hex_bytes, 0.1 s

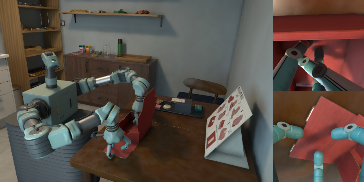R -76 611 823, 10 97 23, 37 -25 89, 48, tips 0 -35 134, 27 15 133, -26 16 133. L 40 595 1070, 0 100 0, 100 0 10, 30, tips 0 -34 130, 13 -12 155, -15 -7 155. Base. Camera 620, 1 34 94, 100 -4 0

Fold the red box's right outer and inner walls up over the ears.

7FF80B7D273B808809C3C8008117F9800800800800800800800800800800800800B3C8008008007ED8067FB800800800800800800
